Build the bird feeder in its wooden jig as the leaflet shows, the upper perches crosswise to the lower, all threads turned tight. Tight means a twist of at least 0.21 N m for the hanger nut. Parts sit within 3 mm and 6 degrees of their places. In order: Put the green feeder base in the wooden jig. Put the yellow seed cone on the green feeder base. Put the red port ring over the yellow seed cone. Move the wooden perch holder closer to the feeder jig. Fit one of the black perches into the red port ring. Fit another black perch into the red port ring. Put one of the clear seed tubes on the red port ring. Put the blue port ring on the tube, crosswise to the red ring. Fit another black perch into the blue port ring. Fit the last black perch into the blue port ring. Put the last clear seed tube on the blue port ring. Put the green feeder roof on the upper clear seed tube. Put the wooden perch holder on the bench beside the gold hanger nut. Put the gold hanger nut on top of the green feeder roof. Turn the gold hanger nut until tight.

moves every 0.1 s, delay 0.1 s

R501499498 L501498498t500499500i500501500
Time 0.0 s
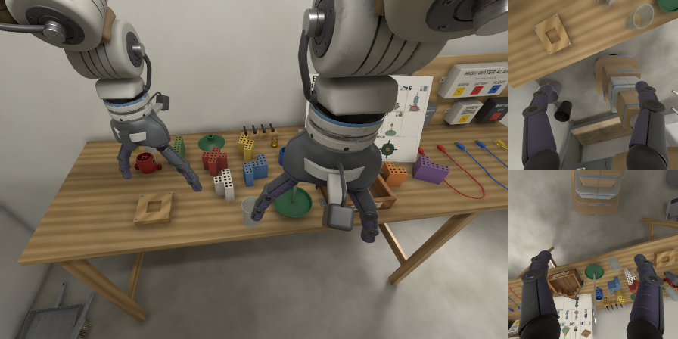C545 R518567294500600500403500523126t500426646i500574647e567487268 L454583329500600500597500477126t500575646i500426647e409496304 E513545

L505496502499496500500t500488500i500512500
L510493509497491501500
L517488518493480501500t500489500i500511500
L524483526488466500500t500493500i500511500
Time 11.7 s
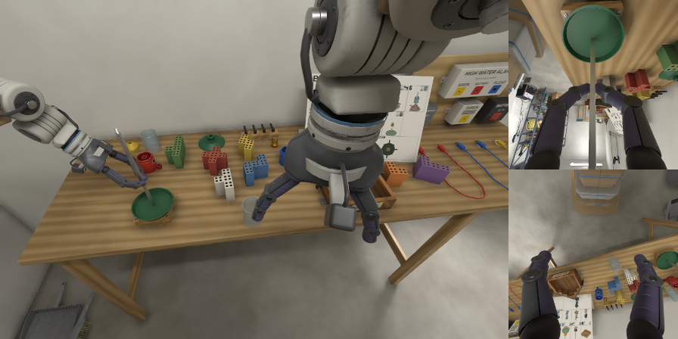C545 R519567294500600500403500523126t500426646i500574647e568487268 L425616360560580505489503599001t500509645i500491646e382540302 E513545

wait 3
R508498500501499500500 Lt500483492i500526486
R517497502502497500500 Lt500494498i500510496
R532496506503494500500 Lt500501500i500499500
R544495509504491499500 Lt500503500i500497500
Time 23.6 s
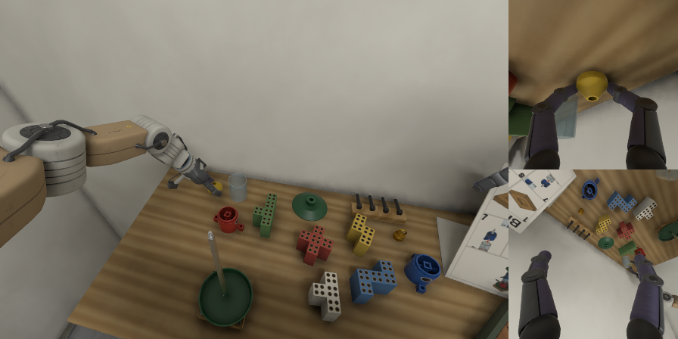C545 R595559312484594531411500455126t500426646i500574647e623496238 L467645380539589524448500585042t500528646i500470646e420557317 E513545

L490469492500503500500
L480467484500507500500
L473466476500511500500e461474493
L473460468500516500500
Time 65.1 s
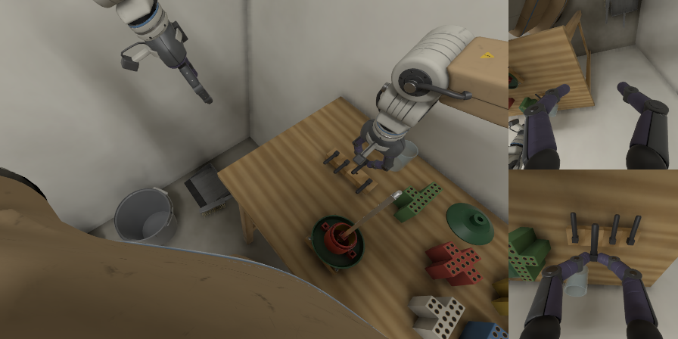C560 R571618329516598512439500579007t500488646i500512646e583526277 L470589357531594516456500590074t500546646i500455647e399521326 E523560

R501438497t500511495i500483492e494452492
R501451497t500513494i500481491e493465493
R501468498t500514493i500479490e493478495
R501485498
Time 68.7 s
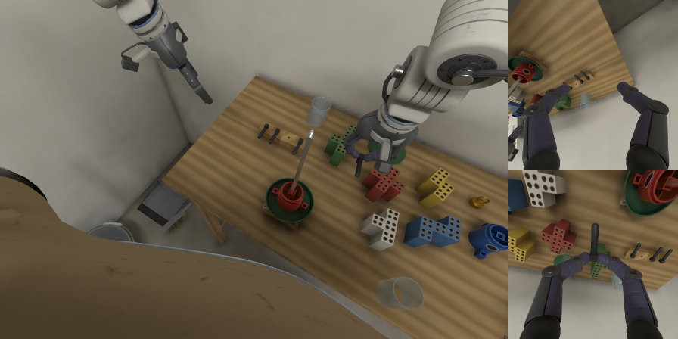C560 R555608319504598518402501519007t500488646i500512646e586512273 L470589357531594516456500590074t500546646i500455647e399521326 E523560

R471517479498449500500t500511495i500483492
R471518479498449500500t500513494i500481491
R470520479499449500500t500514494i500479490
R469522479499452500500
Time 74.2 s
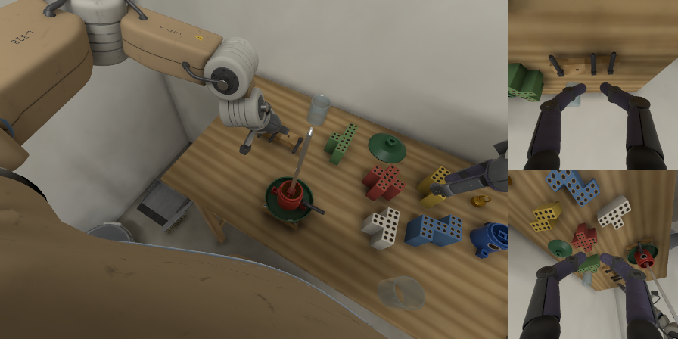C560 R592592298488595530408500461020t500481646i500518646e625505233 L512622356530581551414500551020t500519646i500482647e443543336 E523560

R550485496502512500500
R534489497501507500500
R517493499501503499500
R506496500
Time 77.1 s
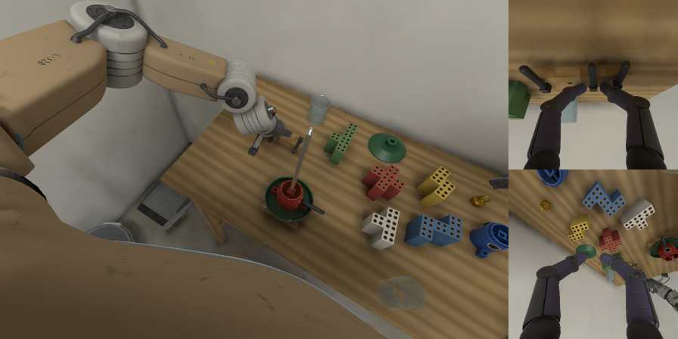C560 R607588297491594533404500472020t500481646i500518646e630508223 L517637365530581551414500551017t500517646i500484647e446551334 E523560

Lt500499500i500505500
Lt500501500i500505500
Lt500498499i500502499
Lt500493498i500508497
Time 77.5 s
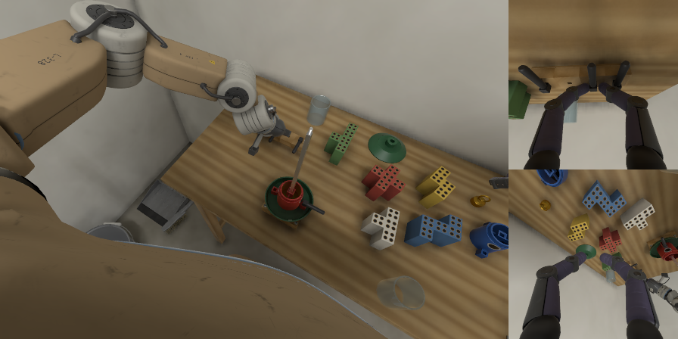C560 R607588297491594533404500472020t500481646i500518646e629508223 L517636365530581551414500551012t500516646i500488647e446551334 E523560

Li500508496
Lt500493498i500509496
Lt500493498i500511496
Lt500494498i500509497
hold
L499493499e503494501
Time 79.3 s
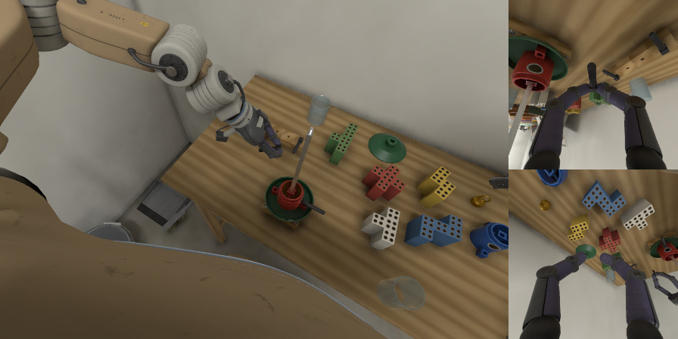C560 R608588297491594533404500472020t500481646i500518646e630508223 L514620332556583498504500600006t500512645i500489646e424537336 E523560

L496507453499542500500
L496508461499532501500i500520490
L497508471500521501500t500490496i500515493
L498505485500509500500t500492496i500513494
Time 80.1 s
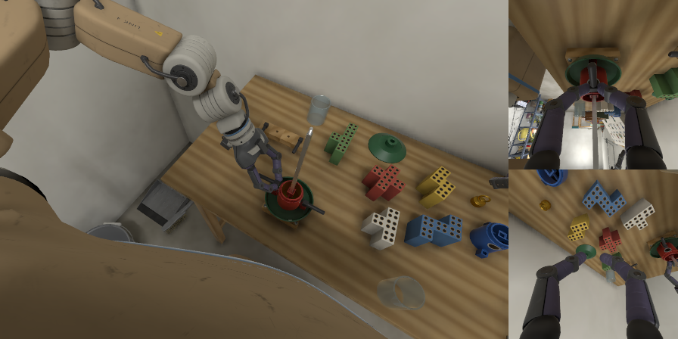C560 R607588297491594533404500472020t500481646i500518646e630508223 L512624315549583472550500587008t500513645i500489646e429537337 E523560

hold
hold
L499505499502501499500
L499511498503501499500
L498513498502501499500
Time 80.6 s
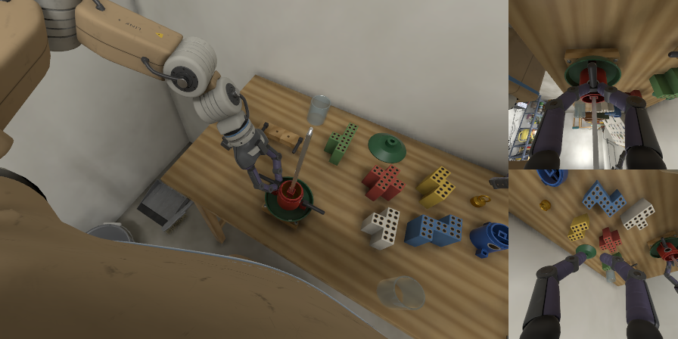C560 R607588297491594533404500472020t500481646i500518646e630508223 L512626315549583473551498586008t500513645i500489646e430539337 E523560

L498512499
L499510499
L500508499
L499505499
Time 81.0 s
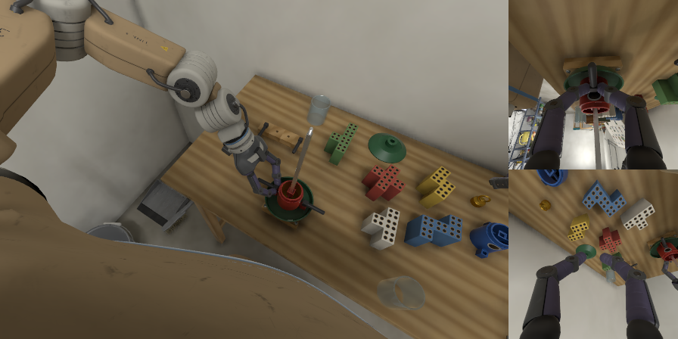C560 R607588297491594533404500472020t500481646i500518646e630508223 L512631315549583473551497586008t500513645i500489646e430542337 E523560

hold
Lt500493498i500510496
Lt500492497i500512495
R498499499t500494500i500506500 Lt500493497i500510496
R496502494500497500500t500482500i500518500 Lt500498499i500503499
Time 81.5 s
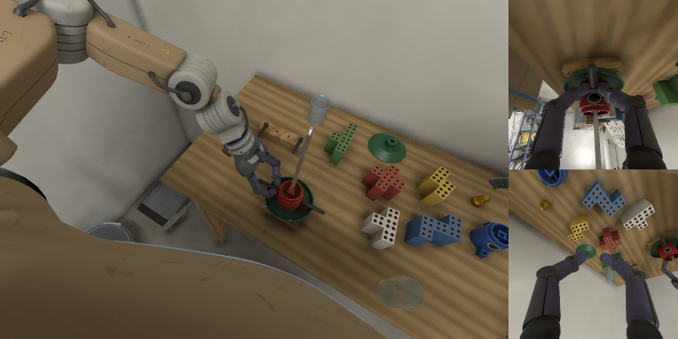C560 R607588297491594533404500472022t500480646i500519646e630508223 L512631315549583473551497586007t500513645i500489646e430542337 E523560

R493505487501492500500t500474500i500526500 Lt500501500i500499500
R489512475503482501500 L499500499t500504500i500497500
R485517465505471503500e513527467 Lt500505500i500495500
R484520461505463504500 Li500496500
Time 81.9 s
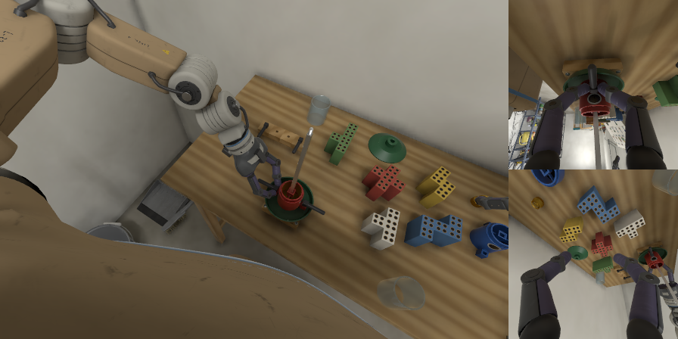C560 R603593288481592534413500450071t500455646i500543647e633514214 L512631315549583473551497586014t500516646i500486646e430542337 E523560

R483520462505459505500 L498497500i500496500
R482521464504456506500e504521487 L494491502
R482521467504456506500 L489483505
R482522469503457507500 L482471510500498500500i500499500
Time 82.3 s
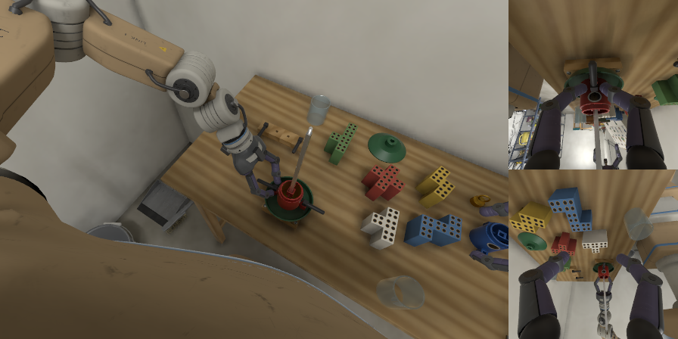C560 R596602274457588521456500410074t500454646i500544646e635523207 L510628316549583473551497586019t500518646i500482646e427540337 E523560

R480524470502459507500e500510521 L474462516501494501500
R478527472501461506500 L467456525501485504500
R477528475500466505500 L462456531501476506500e462467488
R482522482500476504500 L461458536501469508500e465468486
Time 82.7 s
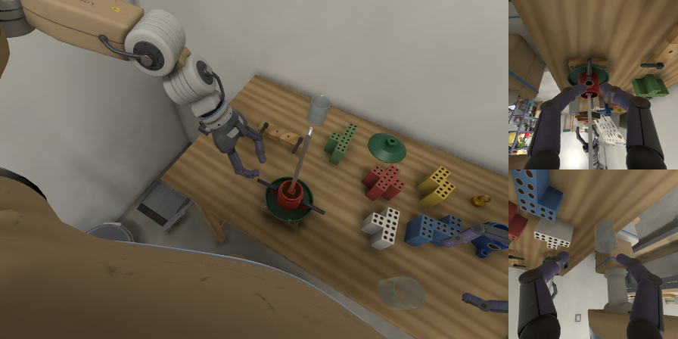C560 R587613262445583495508500400074t500454646i500544646e635527217 L498612326550585484534498594020t500518646i500482646e413528334 E523560

R487515488500486503500 L460460540500465509500e471471485
R494506494500494501500 L461464542499463509500e481475487
R498501498e499504504 L462466543499463509500e487476489
L464468543498467508500
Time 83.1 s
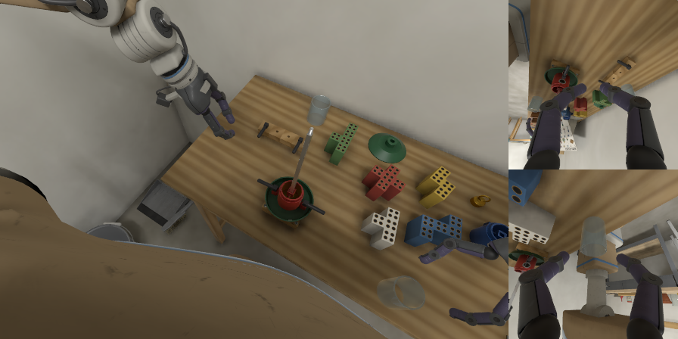C560 R584618259444582487522500402074t500454646i500544646e635529221 L482598344541591507484499599020t500518646i500482646e402518328 E523560

L467472540497473507500
L474477531498481505500
R499499499 L483485519499490503500
L491492510500495502500
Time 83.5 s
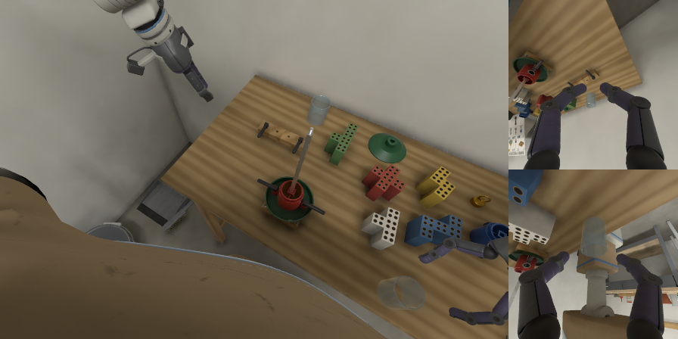C560 R584617259444582488522500402074t500454646i500544646e635530221 L471589357532594515458500591020t500518646i500482646e400513325 E523560

L497497503
hold
L500498499500500500500
hold
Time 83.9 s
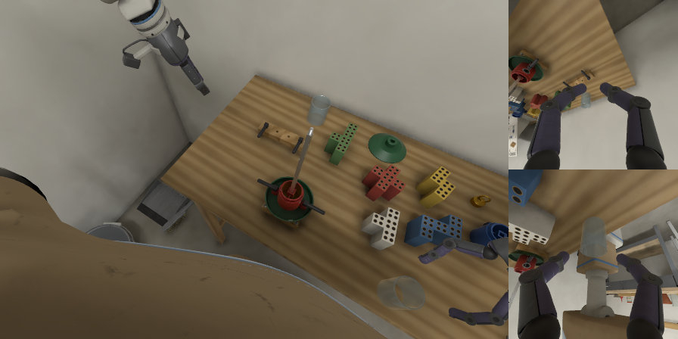C560 R584618259444582488521500402074t500454646i500544646e635530221 L471588358531594515456500590020t500518646i500482646e400513326 E523560

L499499499
hold
hold
R500499499
R501499499
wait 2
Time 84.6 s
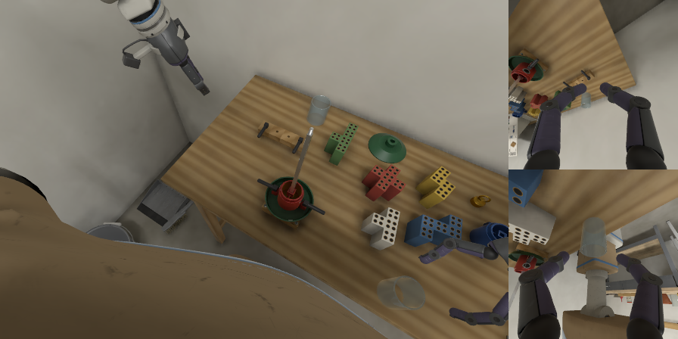C560 R584618259444582488521500402074t500454646i500544646e635530221 L471588358531594515456500590020t500518646i500482646e400513326 E523560

hold
R494506498
R489514496
R483523494
R480527494
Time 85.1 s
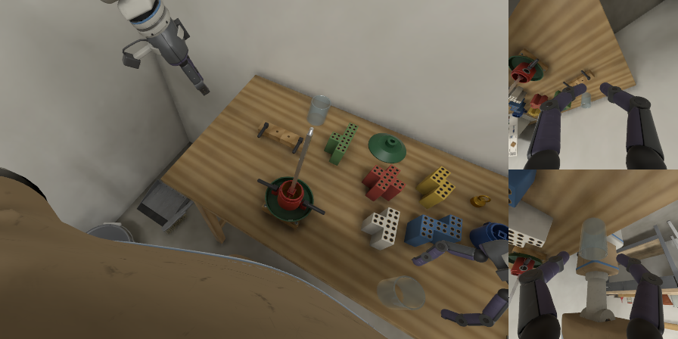C560 R581623258444582487522500402074t500454646i500544646e634533223 L471588358531594515456500590020t500518646i500482646e400513326 E523560

R481525494
R486519495
R492510496501500500500
hold
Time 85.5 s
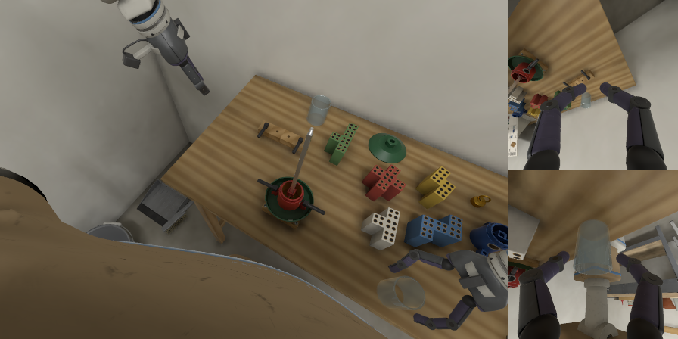C560 R575632256444582487522500402074t500454646i500544646e633539226 L471588358531594515456500590020t500518646i500482646e400513326 E523560

hold
Rt500506500i500494500
Rt500512500i500488500
Rt500512500i500488500
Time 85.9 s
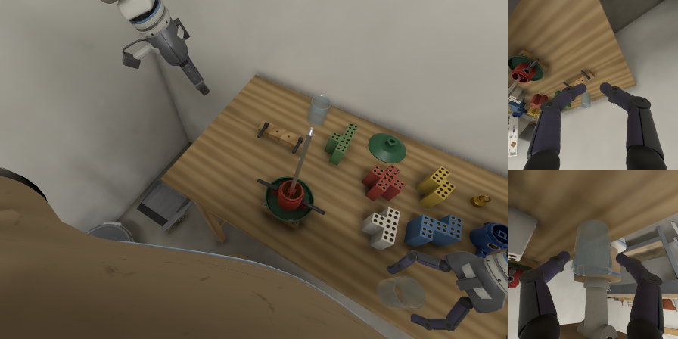C560 R575632256444582488522500402063t500460646i500540646e633539226 L471588358531594515456500590020t500518646i500482646e400513326 E523560

Rt500502500i500496500
Rt500507498i500488498
Rt500514497i500478495
Rt500519496i500474493
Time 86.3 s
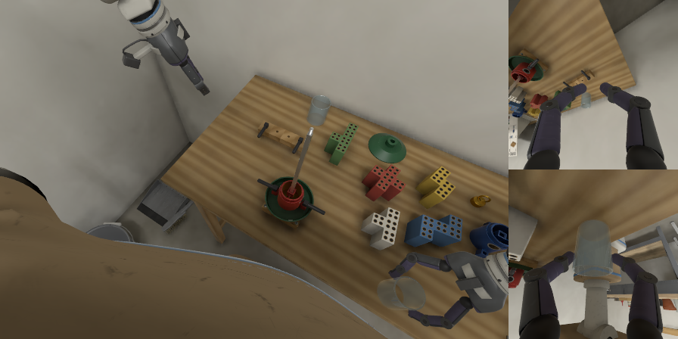C560 R575632256444582488522500402052t500465646i500534646e633539226 L471588358531594515456500590020t500518646i500482646e400513326 E523560

hold
Rt500519496i500473493
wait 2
R500491499
R499481500
R496467503
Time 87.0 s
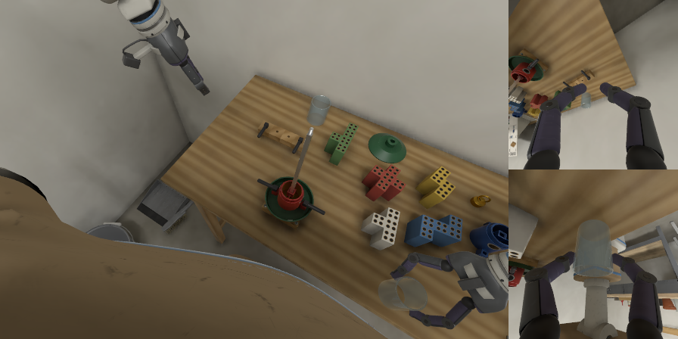C560 R575629256444582488522500402052t500466646i500534646e634537225 L471588358531594515456500590020t500518646i500482646e400513326 E523560

R493455505500501500500
R487446511500502500500e499472500
R482444516499503500500
R477442520499503500500
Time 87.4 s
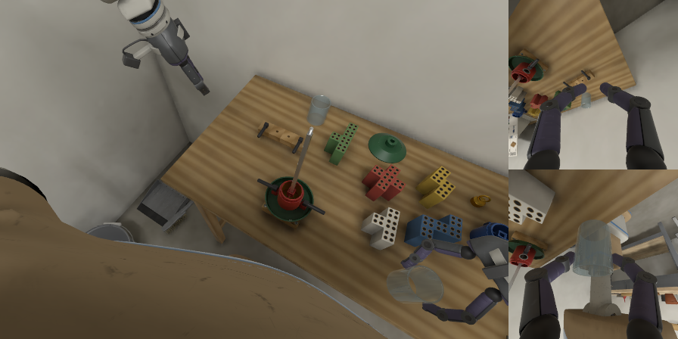C560 R570608261444582490519501402052t500466646i500534646e634526224 L471588358531594515456500590020t500518646i500482646e400513326 E523560

R475442522500504500500
R474445523500505500500
R472445525500505501500
R470448528500505501500
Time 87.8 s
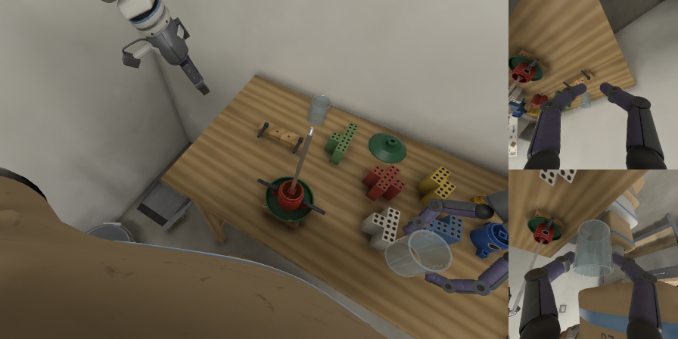C560 R560586271444583493512500401052t500466646i500534646e630516230 L471588358531594515456500590020t500518646i500482646e401513326 E523560

R467450530500506501500e481472526
R466454531500506501500
R465455532500505501500
R463459534500505501500
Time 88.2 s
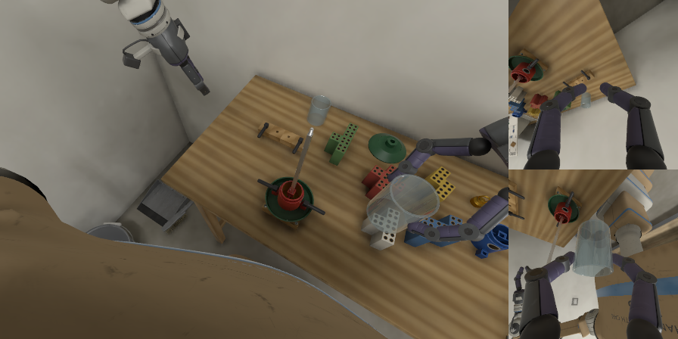C560 R546566285443582497505500400052t500466646i500534646e622505241 L471588358531594515456500590020t500518646i500482646e401513326 E523560

R462463536500505500500
R459467539501505500500
R458473539501504500500
R463485534501504501500
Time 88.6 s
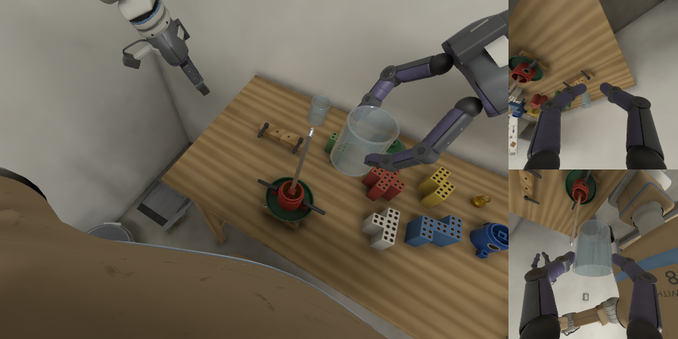C560 R530553301444583501499500400052t500466646i500534646e606497255 L471588358531594515456500590020t500518646i500482646e401513325 E523560

R472496526
R484509515
R495520506
R500535501
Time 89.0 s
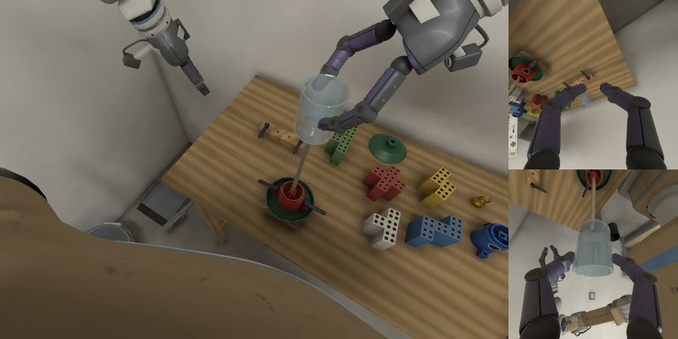C560 R522556309443582502497500400052t500466646i500534646e598498261 L471588358531594515456500590020t500518646i500482646e401513325 E523560

R501547499e505524510
R501553498
R501554498
R501555498
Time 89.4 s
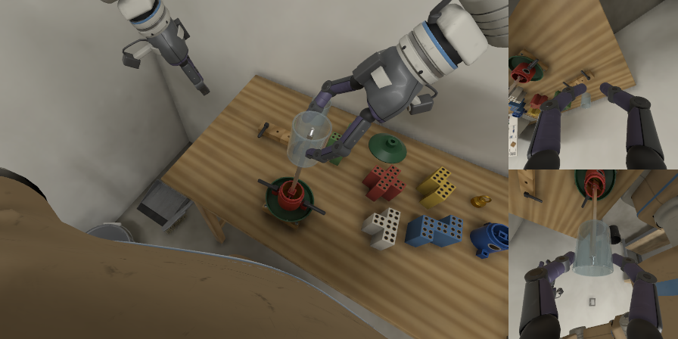C560 R522577309443582502496500400052t500466646i500534646e600509266 L471588358531594515456500590020t500518646i500482646e401513325 E523560

R501554498
R501554498
R501549498
R501537498
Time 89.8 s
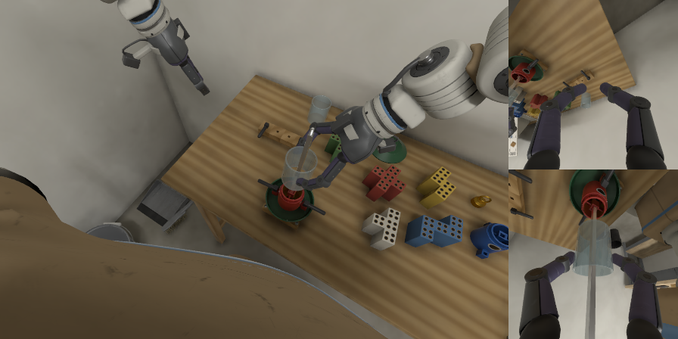C560 R522600309443582502497500400052t500466646i500534646e600523269 L471588358531594515456500590020t500518646i500482646e401513325 E523560

R501524498
R501512498
hold
hold
